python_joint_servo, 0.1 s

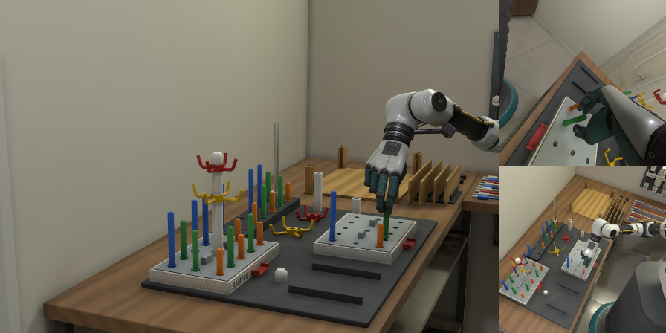R joints -6 42 130 66 -78 -37, 365 -237 115, 11 1 -99, 43 90 5, 27, tips 15 26 124, 24 68 125, 7 68 125, -10 42 61, -22 40 56. Torso joints 440. Base. Camera 678 1271 541, -1 -98 -22, -100 1 0
arm.servo_j([-0.102, 0.730, 2.266, 1.146, -1.358, -0.642])
arm.gripper.move(0.027)
arm.move_thumb(0.015, 0.026, 0.124)
arm.move_index(0.024, 0.068, 0.125)
arm.move_middle(0.007, 0.068, 0.125)
arm.move_ring(-0.010, 0.042, 0.061)
arm.move_little(-0.022, 0.040, 0.056)
torso.move(0.440)
base.move(0.000, 0.000, 0.000)

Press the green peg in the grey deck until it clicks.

arm.servo_j([-0.100, 0.740, 2.272, 1.152, -1.355, -0.633])
arm.gripper.move(0.026)
arm.move_thumb(0.015, 0.025, 0.124)
arm.move_middle(0.007, 0.069, 0.125)
arm.move_ring(-0.010, 0.040, 0.064)
arm.move_little(-0.021, 0.040, 0.058)
